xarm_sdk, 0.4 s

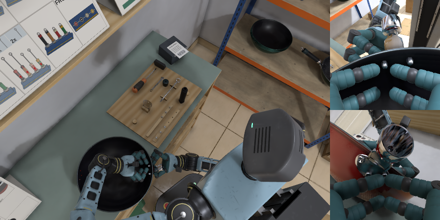R 310 175 65, 44 84 32, 59 -54 60, 0, tips 19 -8 108, 19 7 108, -19 6 110, -19 -7 113. L 304 185 62, -38 -73 -57, -81 56 -18, 12, tips 19 14 109, 19 -14 109, -19 -14 109, -19 14 109. Base. Camera 105 348 1090, 32 -34 -88, -60 -80 9
right.set_servo_cartesian([310.5, 175.3, 65.5, 61.6, -47.2, 174.1])
right.set_gripper_position(0)
right.move_thumb(18.6, -8.2, 108.2)
right.move_index(18.6, 7.3, 108.5)
right.move_middle(-18.6, 5.6, 110.3)
right.move_ring(-18.6, -7.0, 113.4)
left.set_servo_cartesian([303.9, 184.6, 62.3, -163.0, -53.2, -138.2])
left.set_gripper_position(90)
left.move_thumb(18.6, 13.9, 108.8)
left.move_index(18.6, -14.2, 109.1)
left.move_middle(-18.6, -14.2, 109.1)
left.move_ring(-18.6, 13.9, 108.7)
base.move(0.0, 0.0, 0.0)

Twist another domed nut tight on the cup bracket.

right.set_servo_cartesian([310.5, 175.3, 65.7, 61.7, -47.2, 174.1])
right.move_thumb(18.6, -5.8, 107.2)
right.move_index(18.6, 2.4, 105.0)
right.move_middle(-18.6, 3.6, 109.0)
right.move_ring(-18.6, -4.7, 112.3)
left.set_servo_cartesian([295.6, 187.6, 61.4, -204.2, -53.9, -94.5])
left.move_thumb(18.6, 13.7, 108.7)
left.move_index(18.6, -14.6, 109.5)
left.move_middle(-18.6, -13.4, 109.1)
left.move_ring(-18.6, 13.3, 108.8)
base.move(0.0, -0.1, 0.0)
